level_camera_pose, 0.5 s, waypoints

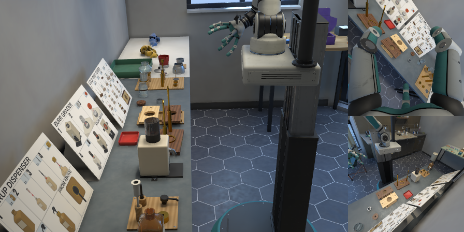R 214 476 1904, -84 48 -26, -17 22 96, 158, tips 0 -87 147, 83 -27 147, 51 70 147, -51 70 147, -83 -27 147. Base. Camera 864, -2 43 90, 100 4 0
R554619726416548474483522596158t500500500i500500500m500500500r500500500l500500500 B500500500

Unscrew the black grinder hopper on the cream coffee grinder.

R533625702447576463489537592124t500515500i481506500m488483500r512484500l519506500
